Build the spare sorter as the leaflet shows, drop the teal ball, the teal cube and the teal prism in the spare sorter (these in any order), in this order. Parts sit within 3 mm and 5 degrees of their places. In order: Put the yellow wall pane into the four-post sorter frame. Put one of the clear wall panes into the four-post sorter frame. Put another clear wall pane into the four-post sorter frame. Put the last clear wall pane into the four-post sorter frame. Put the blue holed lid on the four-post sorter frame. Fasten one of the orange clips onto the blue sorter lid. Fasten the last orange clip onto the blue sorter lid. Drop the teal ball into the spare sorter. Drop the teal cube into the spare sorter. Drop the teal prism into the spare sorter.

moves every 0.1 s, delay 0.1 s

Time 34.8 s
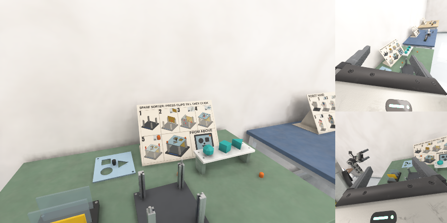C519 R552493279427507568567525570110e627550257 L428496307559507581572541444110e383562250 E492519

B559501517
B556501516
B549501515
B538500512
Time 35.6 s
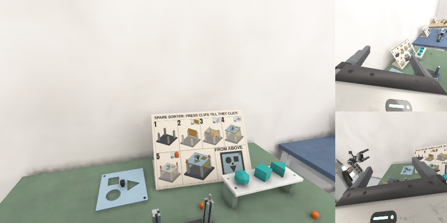C519 R552493279427507567567525570110e626550261 L428496307559507580572541444110e383562252 E492519

hold
hold
hold
hold
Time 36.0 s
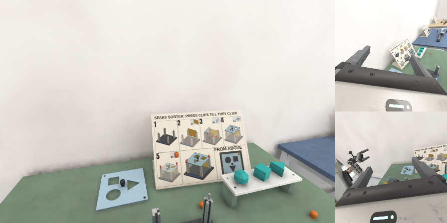C519 R552493279427507568567525570110e626550261 L428496307559507580572541444110e383562253 E492519

E499504
E495524
E488555
E482583
E479595
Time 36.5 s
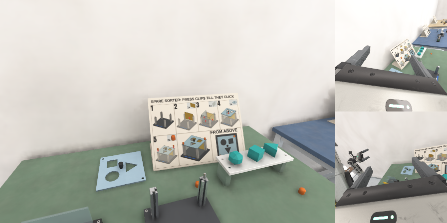C530 R550488282424507564564525573110e625545267 L425491305556507583574541447110e382558249 E490530

E481586
E487557
hold
hold
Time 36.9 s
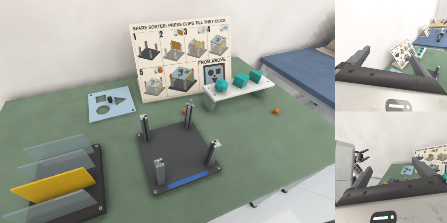C546 R546483289420507559559525577110e622540279 L420485303550507586577541452110e381552244 E486547

hold
hold
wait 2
L502508499497501502460
L505518497494502504460
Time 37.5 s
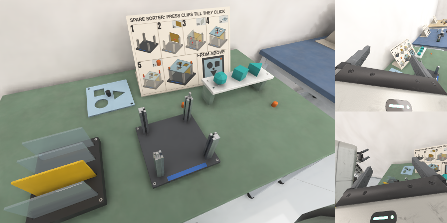C548 R546482289419507559559525577110e622539280 L419486303550508586577541452110e381552244 E486548

L507527495491503506460
L509534494488504508460
L510539494486505509460
L510540493485505510500
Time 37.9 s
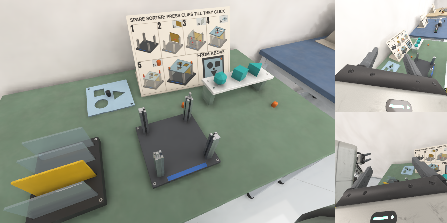C548 R546482289419507559559525577110e622539280 L422496301552523582572541443070e380553241 E486548

L510540492485504510500e499501493
L510540492485504509500
L510540493485505509500
L509540492485505510500
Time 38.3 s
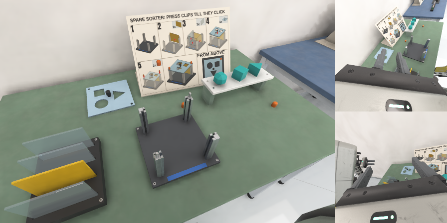C548 R546483289419507559559525577110e622539280 L427517298552551569561535428030e380554236 E486548

L509539492486505510500
L509539492486504509500e494491485
L508539491486504509500e494489485
L508539490485505509500e496492493
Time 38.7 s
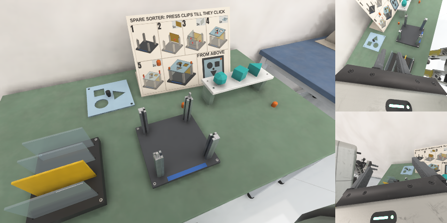C548 R546482289419507559559525577110e622539280 L431534294547572552551526418030e378552230 E486548

L508539491486505510500e496489495
L508540492486504510500e497491499
L508540491486504509500
L508540491486505509500e502502511
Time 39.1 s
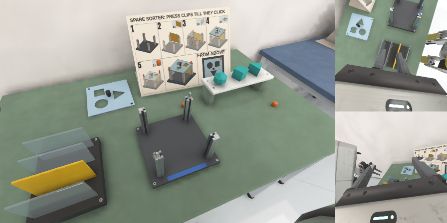C548 R546482289419507559559525577110e622539280 L435550291539586534542515411030e377549230 E486548

L507541492487504508500e502501509
L506540493489503507500e504507508
L504532495492503505500e504509505
L502522497e503507499
